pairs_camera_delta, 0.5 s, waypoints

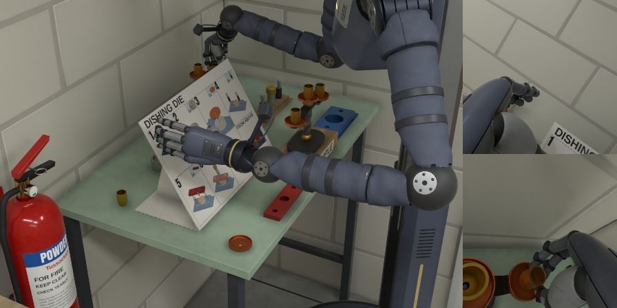R -54 -275 2122, 1 86 52, -43 -46 78, 11, tips 6 36 121, 26 64 125, 5 59 123, -9 41 58, -21 41 52. L -97 -59 1436, -42 -29 86, 89 8 45, 96, tips 15 12 123, 21 -106 124, 4 -106 125, -13 -107 122, -28 -104 102. Base. Camera 989, -2 -86 -51

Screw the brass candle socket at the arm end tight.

R: position x=+0 y=+2 z=-1 rotation rx=-0.1 ry=+0.1 rz=-0.2 grip=+22 thumb thumb_x=+7 thumb_y=-13 thumb_z=+3 index index_x=-1 index_y=+8 index_z=+0 middle middle_x=+1 middle_y=+11 middle_z=+2 ring ring_x=+0 ring_y=-1 ring_z=+5 little little_x=+0 little_y=-1 little_z=+3 | L: position x=+0 y=+0 z=+0 | base forward=+0 left=+0 turn_left=+0.1
